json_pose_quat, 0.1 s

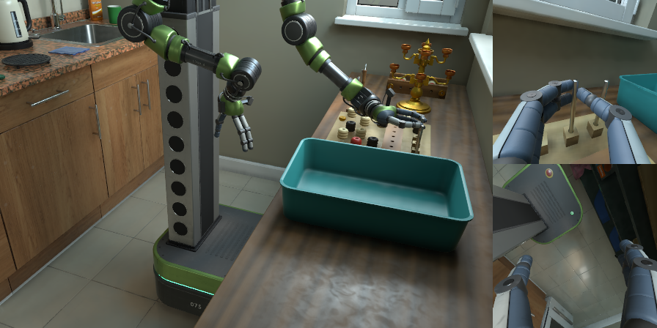R 118 -183 803, 5 -1 -100, 90 -44 4, 126, tips 0 -75 146, 12 74 147, -12 74 147. L 666 17 877, 94 -33 -1, -33 -94 0, 3, tips 0 10 145, 12 -10 147, -12 -10 146. Base. Camera 599 -1356 1376, -30 83 -46, 93 36 3
{"right": {"position": [0.118, -0.183, 0.803], "rotation": [0.015, 0.847, 0.531, 0.018], "gripper": 0.126, "thumb": [0.000, -0.075, 0.146], "index": [0.012, 0.074, 0.147], "middle": [-0.012, 0.074, 0.147]}, "left": {"position": [0.666, 0.017, 0.877], "rotation": [0.117, 0.699, -0.121, 0.695], "gripper": 0.003, "thumb": [0.000, 0.010, 0.145], "index": [0.012, -0.010, 0.147], "middle": [-0.012, -0.010, 0.146]}, "base": [0.000, 0.000, 0.000]}

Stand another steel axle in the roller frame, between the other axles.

{"right": {"rotation": [0.016, 0.847, 0.531, 0.018]}, "left": {"position": [0.665, 0.020, 0.908], "rotation": [0.113, 0.698, -0.117, 0.697], "gripper": 0.000, "thumb": [0.000, 0.001, 0.140], "index": [0.012, -0.002, 0.143], "middle": [-0.012, -0.002, 0.143]}}
